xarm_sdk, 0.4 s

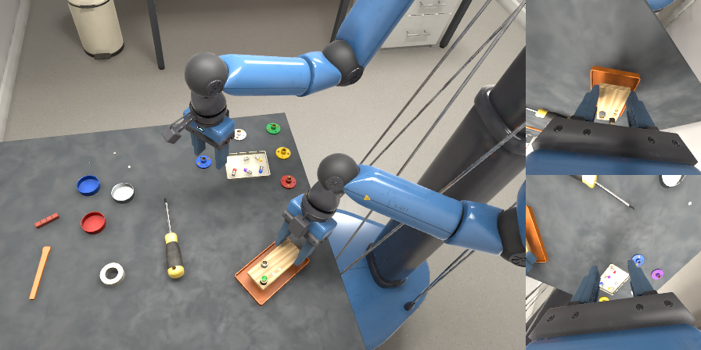R 509 -60 137, 0 0 -100, 72 -69 0, 50. L 353 139 42, 30 21 -93, -56 83 1, 49. Camera 529 466 809, -15 -56 -81, -99 15 8
right.set_servo_cartesian([508.6, -59.7, 137.3, -179.8, 0.0, 46.0])
right.set_gripper_position(455)
left.set_servo_cartesian([352.5, 138.6, 42.4, 179.7, 21.5, -145.9])
left.set_gripper_position(440)

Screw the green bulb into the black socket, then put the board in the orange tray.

right.set_servo_cartesian([508.5, -59.7, 137.3, -179.7, 0.0, 46.1])
left.set_servo_cartesian([354.1, 139.4, 28.8, 180.0, 21.8, -145.3])
left.set_gripper_position(351)
